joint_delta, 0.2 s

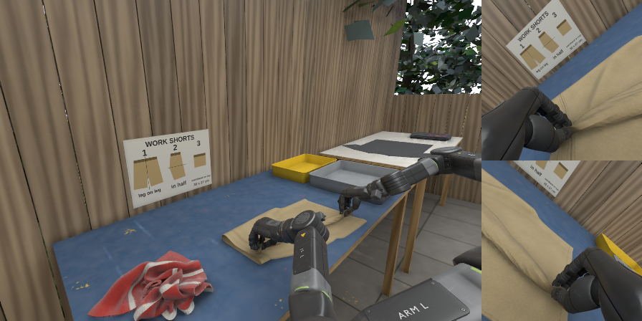R joints 88 57 -95 132 -157 74 -94, 492 -186 35, 28 0 -96, 96 1 28, 0, tips 17 38 124, 22 52 126, 5 49 126, -12 47 122, -28 49 109. L joints 60 49 -62 115 12 -67 67, 585 201 33, 41 1 -91, -91 0 -41, 0, tips 16 -38 124, 22 -51 126, 5 -49 127, -12 -47 121, -28 -49 109. Torso joints 196. Base. Camera 136 697 491, 71 -66 -26, -68 -73 -3

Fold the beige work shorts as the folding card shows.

R493502497504490501505500t504538479i497476488m500487492r500500500l500500500 L495500499501493502504500t504462479i496524488m500513492r500500500l500500500 B500500500
